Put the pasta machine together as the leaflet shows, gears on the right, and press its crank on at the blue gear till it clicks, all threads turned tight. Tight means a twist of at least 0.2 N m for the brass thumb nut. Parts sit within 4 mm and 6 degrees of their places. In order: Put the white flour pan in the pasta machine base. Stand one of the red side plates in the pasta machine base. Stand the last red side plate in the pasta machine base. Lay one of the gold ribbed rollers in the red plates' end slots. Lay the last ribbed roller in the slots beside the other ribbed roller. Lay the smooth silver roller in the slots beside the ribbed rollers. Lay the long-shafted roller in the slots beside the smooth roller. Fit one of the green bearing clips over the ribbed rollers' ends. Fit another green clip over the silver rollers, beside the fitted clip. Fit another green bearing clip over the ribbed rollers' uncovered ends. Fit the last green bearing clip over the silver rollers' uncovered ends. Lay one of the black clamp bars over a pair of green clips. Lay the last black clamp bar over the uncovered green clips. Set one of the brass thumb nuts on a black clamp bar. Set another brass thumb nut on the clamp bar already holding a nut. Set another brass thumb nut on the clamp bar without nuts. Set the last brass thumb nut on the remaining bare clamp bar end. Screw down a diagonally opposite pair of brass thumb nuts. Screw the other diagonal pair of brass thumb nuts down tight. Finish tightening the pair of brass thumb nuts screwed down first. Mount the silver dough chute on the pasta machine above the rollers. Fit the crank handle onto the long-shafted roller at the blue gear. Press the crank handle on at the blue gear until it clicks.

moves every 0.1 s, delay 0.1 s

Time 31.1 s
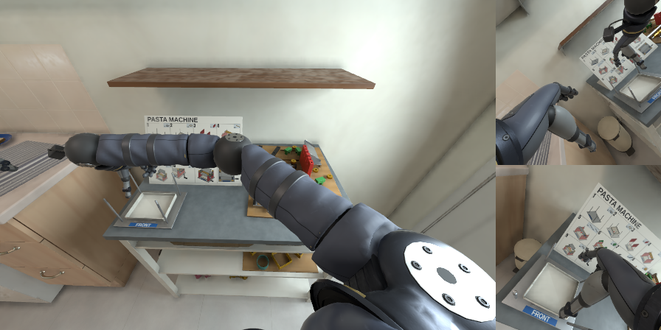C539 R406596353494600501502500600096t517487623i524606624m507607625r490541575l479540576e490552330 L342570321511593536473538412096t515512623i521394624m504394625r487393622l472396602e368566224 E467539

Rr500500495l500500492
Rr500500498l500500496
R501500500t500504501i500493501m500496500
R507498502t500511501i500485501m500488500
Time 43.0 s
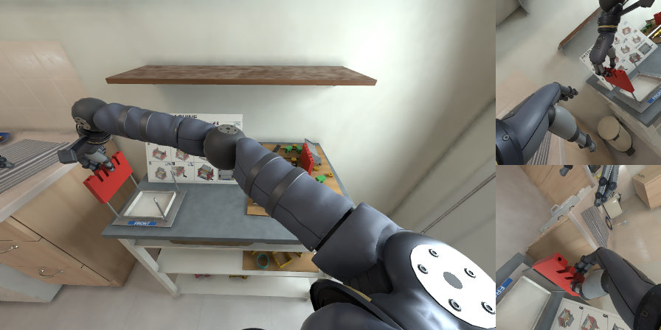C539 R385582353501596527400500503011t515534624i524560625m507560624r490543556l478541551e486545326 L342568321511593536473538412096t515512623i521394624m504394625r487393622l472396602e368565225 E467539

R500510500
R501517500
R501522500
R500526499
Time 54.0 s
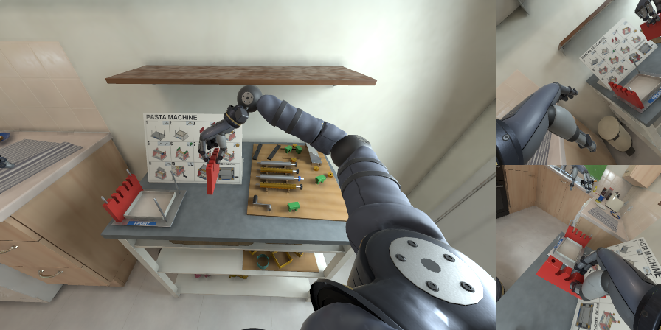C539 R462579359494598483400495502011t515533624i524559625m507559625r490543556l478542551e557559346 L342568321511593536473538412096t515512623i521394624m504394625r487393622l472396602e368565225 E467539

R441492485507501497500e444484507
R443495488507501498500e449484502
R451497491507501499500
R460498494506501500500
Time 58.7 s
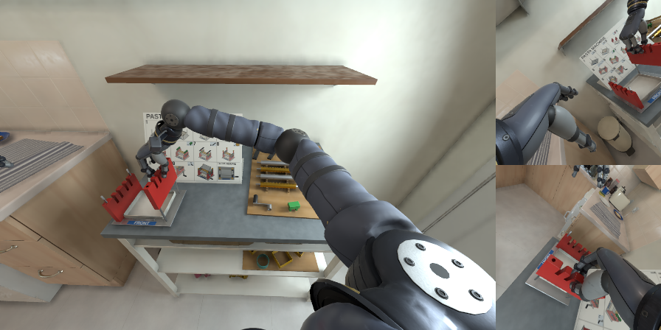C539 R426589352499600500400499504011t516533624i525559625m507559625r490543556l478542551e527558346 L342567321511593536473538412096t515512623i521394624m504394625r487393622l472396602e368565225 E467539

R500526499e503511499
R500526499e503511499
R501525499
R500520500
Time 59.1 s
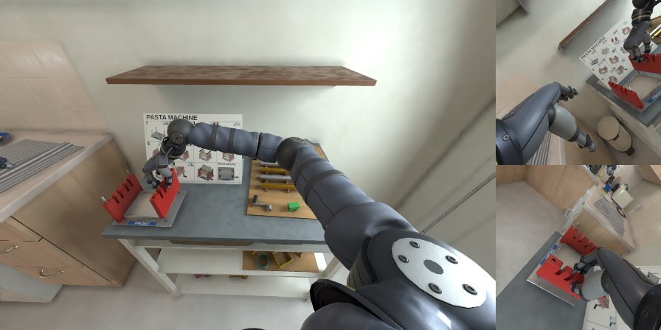C539 R425601352499600500400499504011t516533624i525559625m507559625r490543556l478542551e528564346 L342568321511593536473538412096t515512623i521394624m504394625r487393622l472396602e368565225 E467539

R500515500
R500508499
R500503499
hold
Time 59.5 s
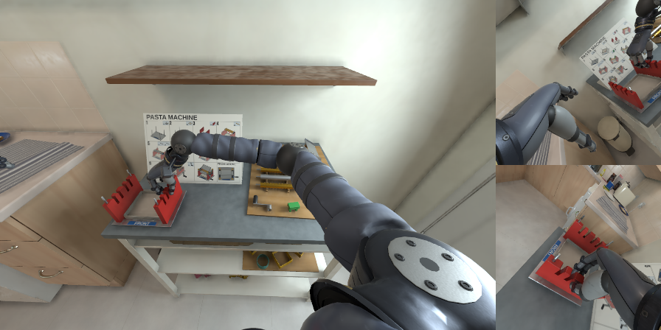C539 R425608352499600500400499504011t516533624i525559625m507559625r490543556l478542551e529568345 L342568321511593536473538412096t515512623i521394624m504394625r487393622l472396602e368565225 E467539

hold
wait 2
R500500500499500500500t500508498i499497499m499496498
Rt500499500i500499500m500499500
Rt500499500i500501500m500502500
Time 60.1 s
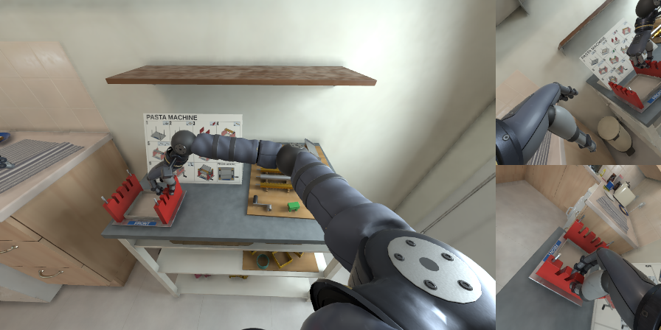C539 R425608352499600499400499504012t516532624i525559625m506559625r490543556l478542551e529568345 L342568321511593536473538412096t515512623i521394624m504394625r487393622l472396602e368565225 E467539

R501500500501500500500t500498500i500503500m500503500
Rt500497500i500504500m500504500
R500499500t500493500i500508500m500508500r500499502l500499502
Rt500496500r500498506l500499504
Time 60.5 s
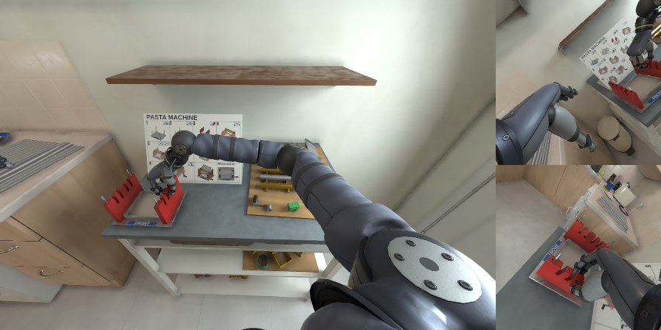C539 R426608352499600500400499504020t515529624i525563625m506563625r490542556l478541551e529568345 L342568321511593536473538412096t515512623i521394624m504394625r487393622l472396602e368565225 E467539

Rt500498500i499504500r500499505l500499503
R500499500l501499505
R501493500i499501500r500500502
R501486500t500499500i500502500m500501500r500500502l501499503
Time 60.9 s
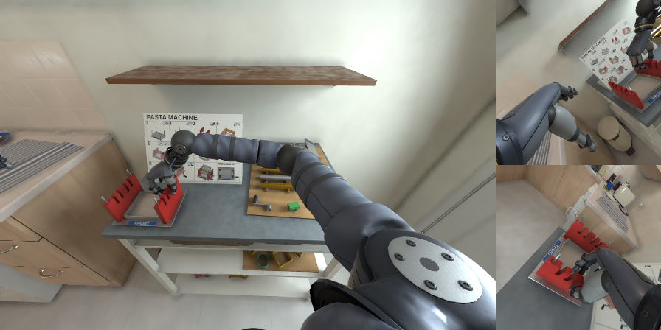C539 R426608352499600500400499504028t515525624i524568625m506569625r490541561l478540557e529568345 L342568321511593536473538412096t515512623i521394624m504394625r487393622l472396602e368565225 E467539

R503481501500502503500r500500502l500500502
R506480503499504507500m500501500r500500502
R513484506499506513500r500500502
R520491508499508519500r500500502l501500501
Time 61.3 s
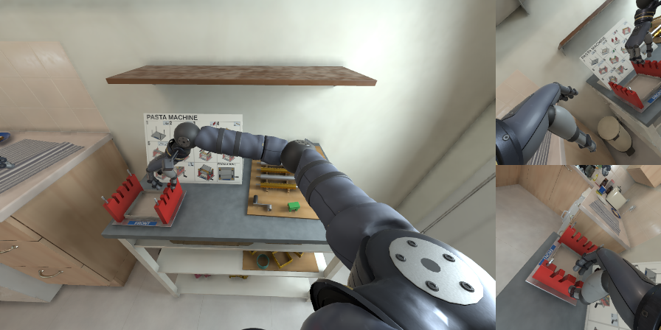C539 R427600353492600500401492508031t515524624i524570625m506570625r490541564l478539559e532566346 L342568321512593536473538412096t515512623i521394624m504394625r487393622l472396602e369565225 E467539

R530498511500511524500
R539504513501514526500r500499501
R546509514502516525500
R548512513503517522500
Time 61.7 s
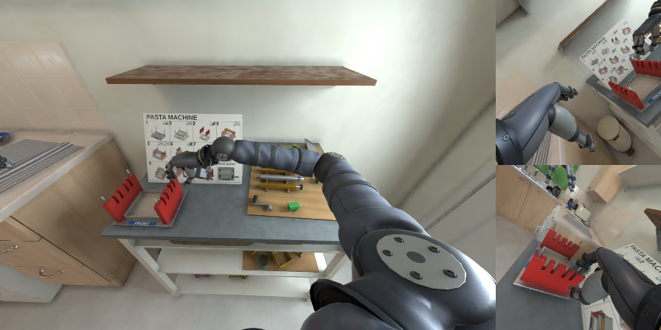C539 R440599358458591506413458525031t515524624i524570625m506570625r490540566l479539560e556575343 L342568321512593536473538412096t515512623i521394624m504394625r487393622l472396602e368565225 E467539

R547513511503517517500
R544512509503517512500e543525467
R541512509504517510500e536524466
R542511508504519507500e530528462
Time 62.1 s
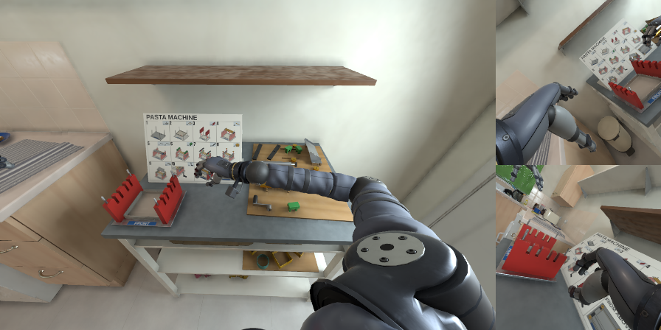C539 R459604363442578523434438542031t515524624i524570625m506570625r490540566l479539560e580586330 L342568321512593536473538412096t515512623i521394624m504394625r487393622l472396602e368565225 E467539

R546511508504522505500e526529458
R550511507504524503500
R555511506503528501500
R558511505502531499500
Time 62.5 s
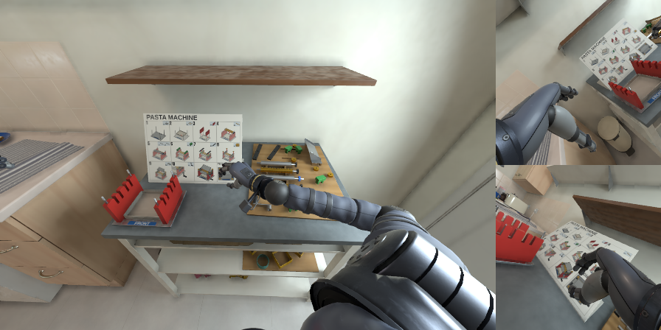C539 R480608367448572546454431556031t515524624i524570625m506570625r490540566l479539560e593597313 L342568321512593536473538412096t515512623i521394624m504394625r487393622l472396602e368565225 E467539

R560512503501532497500
R560512502499532496500e508514467
R559513502497531495500e505511474
R555513501496529495500e502510479
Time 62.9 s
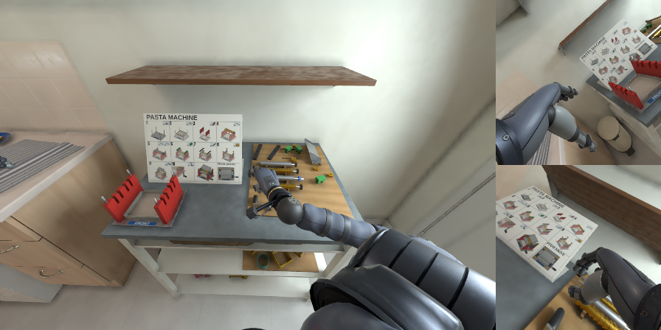C539 R506612369476573563481432571031t515524624i524570625m506570625r490540566l479539560e599604296 L342568321512593536473538412096t515512623i521394624m504394625r487393622l472396602e368565225 E467539

R547512500495525496500
R538510500495520496500
R528508501496514497500
R518506500498510498500
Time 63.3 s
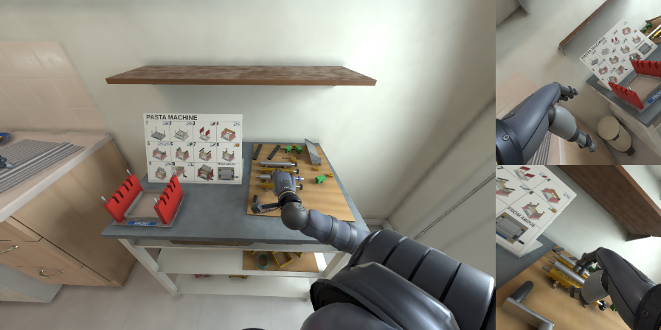C539 R525616369500578563502437578031t515524624i524570625m506570625r490540566l479539560e599607289 L342568321511593536473538412096t515512623i521394624m504394625r487393622l472396602e368565225 E467539

R509504500
hold
hold
hold
hold
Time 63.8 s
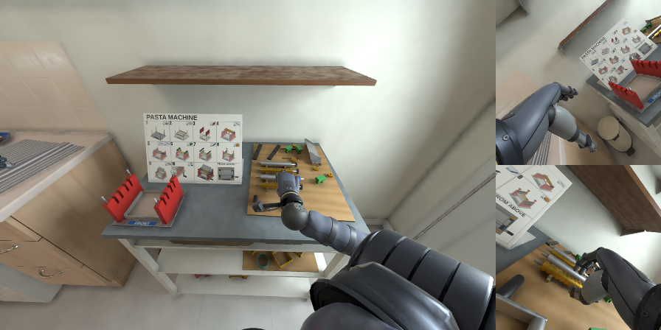C539 R529618369505579562506438578031t515524624i524570625m506570625r490540566l479539560e599608287 L342568321511593536473538412096t515512623i521394624m504394625r487393622l472396602e368565225 E467539

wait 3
R500500501
hold
hold
R500505504
R500511509t500503500i500496500m500496500
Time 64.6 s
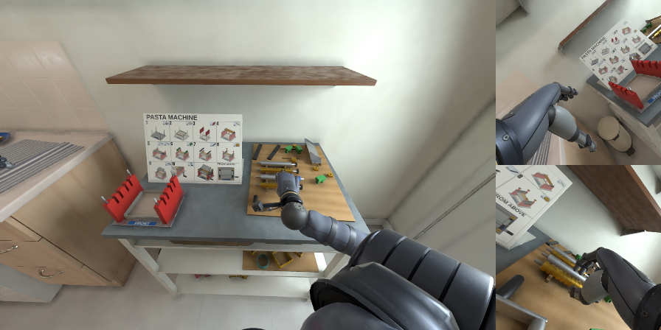C539 R529618369505579562506438578031t515524624i524570625m506570625r490540566l479539560e599608287 L342568321511593536473538412096t515512623i521394624m504394625r487393622l472396602e368565225 E467539

R501513511t500504500i500495500m500495500e499501503
R501512509i500495500m500495500e499500503
R501507505t500504500i500495500m500495500
R500502501i500495500m500499500
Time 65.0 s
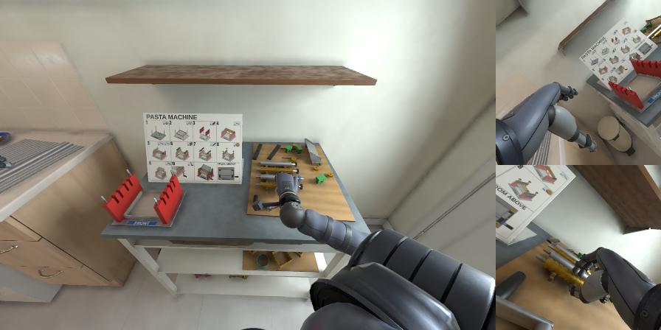C539 R529623373505579562506438578023t515528624i524565625m506565625r490540566l479539560e598608288 L342568321511593536473538412096t515512623i521394624m504394625r487393622l472396602e368565225 E467539

R500501500t500499500i500499500m500499500
Rt500505499i499497499m500496499r500500499l500500499
Rt501512497i498494498m499493497r500500497l500500497
Rt501516495i498491497m499491496
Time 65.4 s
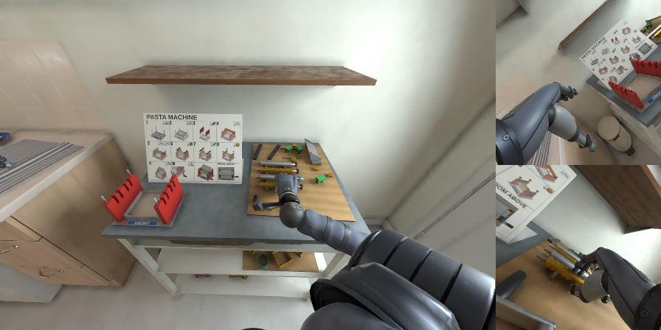C539 R529623374505579562506438578019t515530624i524564626m506564626r490540565l479539559e598609288 L342568321511593536473538412096t515512623i521394624m504394625r487393622l472396602e368565225 E467539

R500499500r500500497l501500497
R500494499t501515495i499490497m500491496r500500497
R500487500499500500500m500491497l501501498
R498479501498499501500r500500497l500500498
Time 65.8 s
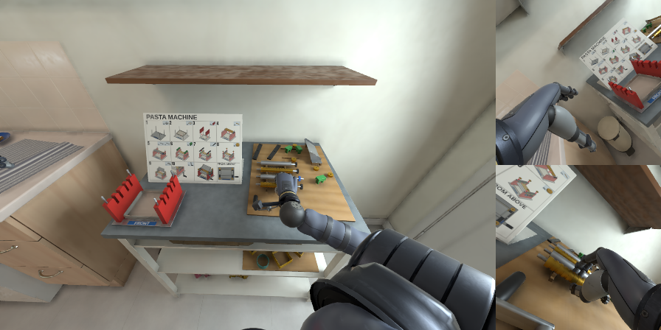C539 R529621374505579561506439579018t515530624i523562625m506563625r490540561l479540555e598608289 L342568321511593536473538412096t515512623i521394624m504394625r487393622l472396602e368565225 E467539

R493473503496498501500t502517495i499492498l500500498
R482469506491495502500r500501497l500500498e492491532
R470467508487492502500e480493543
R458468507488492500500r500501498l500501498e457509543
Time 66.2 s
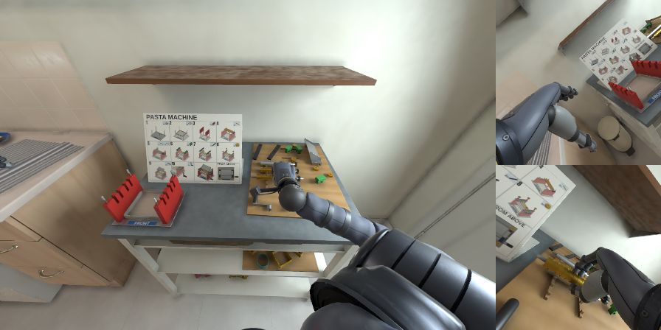C539 R523610376500585553503447585018t515529624i524562625m506562625r490540558l479540553e596606297 L342568321511593536473538412096t515512623i521394624m504394625r487393622l472396602e368565225 E467539

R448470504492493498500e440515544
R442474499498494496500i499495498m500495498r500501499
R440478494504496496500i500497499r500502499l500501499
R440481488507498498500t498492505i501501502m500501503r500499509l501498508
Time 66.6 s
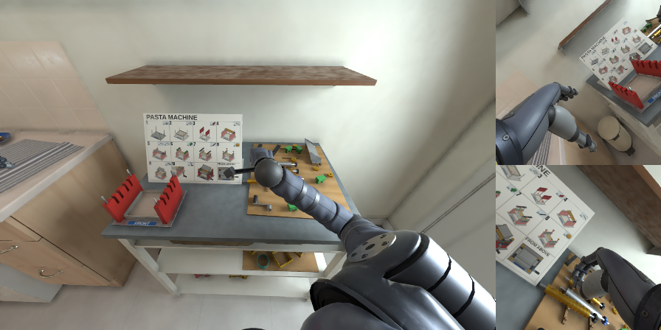C539 R501599376499589546492454589000t517545620i522555623m506554622r490541557l478541552e574610316 L342568321511593536473538411096t515512623i521394624m504394625r487393622l472396602e368565225 E467539

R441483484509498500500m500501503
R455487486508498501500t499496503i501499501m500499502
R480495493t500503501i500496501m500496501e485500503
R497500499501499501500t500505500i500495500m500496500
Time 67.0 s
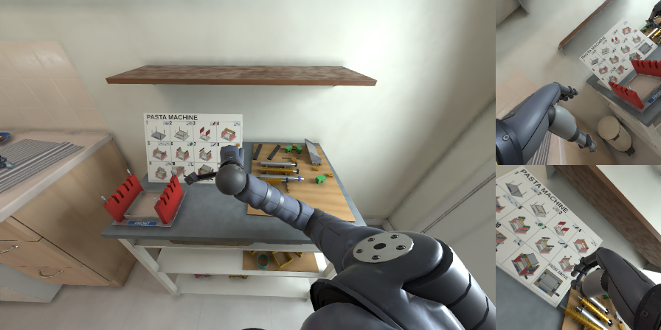C539 R479592371499583555490445583002t515538624i524555625m506554625r490540565l479539559e550612322 L342568321511593536473538412096t515512623i521394624m504394625r487393622l472396602e369565225 E467539

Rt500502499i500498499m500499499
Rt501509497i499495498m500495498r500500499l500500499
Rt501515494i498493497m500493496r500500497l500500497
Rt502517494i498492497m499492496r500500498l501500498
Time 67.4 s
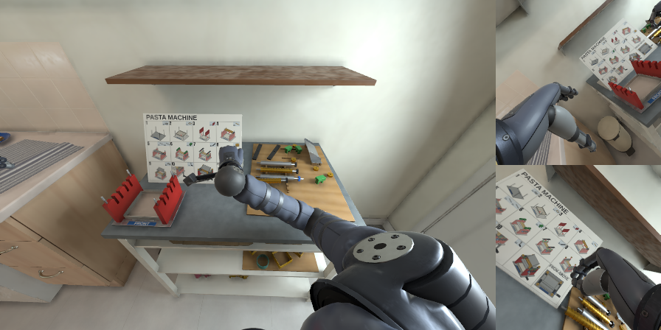C539 R479593371498583555490445583000t515543624i524551625m506551625r490540565l479539559e549612322 L342568321511593536473538412096t515512623i521394624m504394625r487393622l472396602e368565225 E467539

R504498503499499498500t501510496i499496498m499497498
R509495508498499496500t500495499i501507500m500508500r500500501l500500501
R517491514498498494500t500483501i501514501m501516501r500500502l500500502
R522490519497496492500t500481501i501514500m501517501
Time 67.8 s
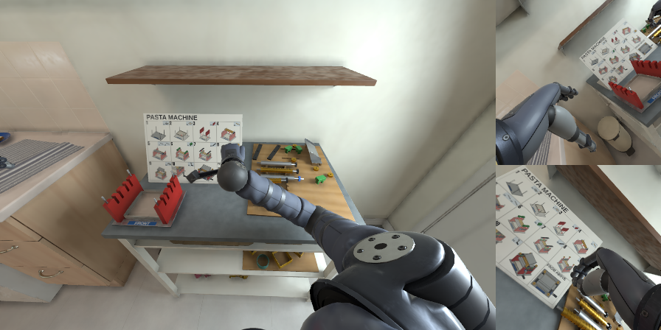C539 R483591374501584554485447584005t515539623i524558625m506558624r490540564l479539558e552609325 L342568321511593536473538412096t515512623i521394624m504394625r487393622l472396602e368565225 E467539

R526492519497496492500i499511500m500511501r500500502l500500501
R527497517498497494500
R528505512501498498500
R529514507504499502500e544499483
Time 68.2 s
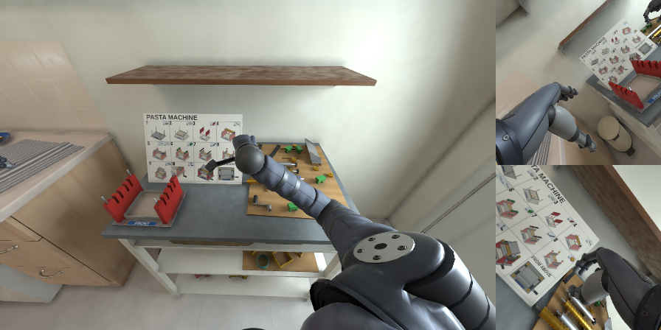C539 R493589381506586551477451584029t515525624i523569625m506569625r490540566l479539559e560606326 L342568321511593536473538412096t515512623i521394624m504394625r487393622l472396602e368565225 E467539

R533525502506501505500
R536534498508504506500
R537539492510507505500
R535539487512509502500
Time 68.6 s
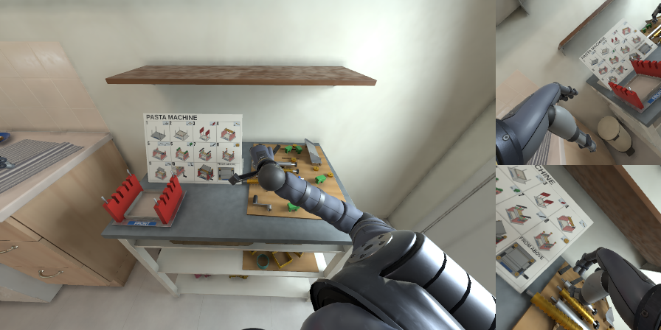C539 R508601382502580559484442580029t515525624i523569625m506569625r490540566l479539559e580606314 L342568321512593536473538412096t515512623i521394624m504394625r487393622l472396602e368565225 E467539

R530536486511510500500e523507462
R525531488509510500500e514507470
R519524492507508499500
R513517496505506499500
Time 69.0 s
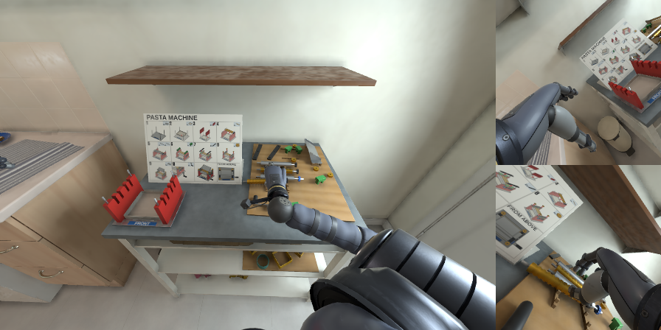C539 R520615377510570570495430571029t515525624i523569625m506569625r490540566l479539559e592609298 L342568321511593536473538412096t515512623i521394624m504394625r487393622l472396602e368565225 E467539

R507509498503504499500
hold
hold
R500500500
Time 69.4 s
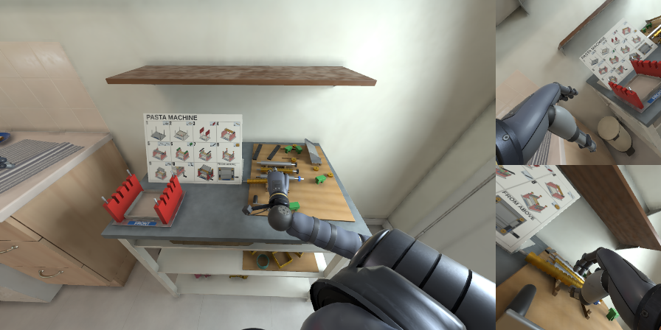C539 R523618376514567572497427568029t515525624i523569625m506569625r490540566l479539559e592611293 L342568321511593536473538412096t515512623i521394624m504394625r487393622l472396602e368565225 E467539

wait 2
R500503503
R501506506499500500500
R501507508
R501507508
